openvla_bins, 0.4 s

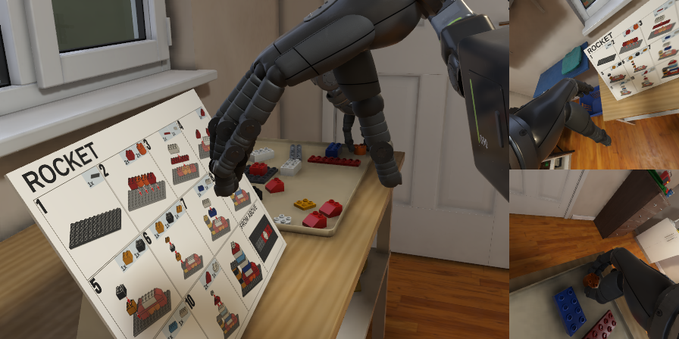R 274 -62 1338, 3 94 33, 96 -12 25, 27, tips 15 24 125, 24 65 126, 6 67 125, -10 41 66, -21 39 59. L 41 1 385, 3 95 32, 99 0 -10, 96, tips 15 12 123, 21 -106 124, 4 -106 125, -13 -107 122, -28 -104 102. Base. Camera 406, -3 -95 -32

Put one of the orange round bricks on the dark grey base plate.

112 106 113 128 119 125 21 131 156 118 126 118 123 127 118 123 128 128 125 129 128 125 128 128 128 128 128 128 255 128 128 128 128 128 128 128 128 128 128 128 128 128 128 128 128 128 128
